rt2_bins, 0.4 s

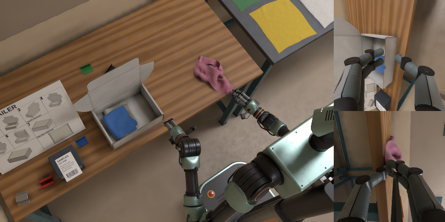R 473 -146 811, 97 22 -7, 7 0 100, 0, tips 0 -4 146, 12 3 147, -12 3 146. L 451 271 976, 64 -13 -76, -77 -1 -64, 22, tips 0 20 145, 12 -19 146, -12 -19 146. Base. Camera 76 652 2476, 28 -25 -93, -56 -83 6

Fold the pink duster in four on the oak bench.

0 129 128 128 128 128 128 254 128 128 128 128 128 128 128 128 128 128 128 128 128 128 128 209 128 128 128 128 128 128 128 128 128 128 128 128
